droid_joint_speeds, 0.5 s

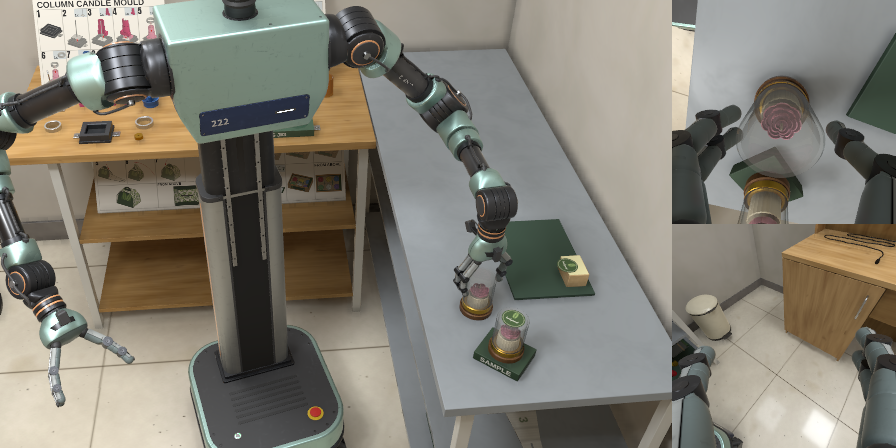R joints -47 63 101 16 15 121, 393 -417 953, 80 34 -50, 41 -91 2, 126, tips 0 -75 146, 12 74 147, -12 74 147. L joints -12 46 100 45 -85 -79, 368 450 908, 0 1 -100, -6 100 1, 79, tips 0 49 145, 12 -47 146, -12 -47 147. Torso joints 865. Base. Camera 1405 -295 2140, -71 26 -65, 34 94 1

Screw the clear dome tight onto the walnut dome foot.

[0.00, 0.00, 0.00, 0.00, 0.00, 0.00, 0.00, 0.000, 0.000, 0.000, 0.000, 0.000, 0.000, 0.000, 0.000, 0.000, 0.00, -0.01, 0.00, 0.00, -0.01, 1.94, 0.37, 0.000, 0.000, 0.000, 0.000, 0.000, 0.000, 0.000, 0.000, 0.000, 0.000, 0.000, 0.000, 0.000]
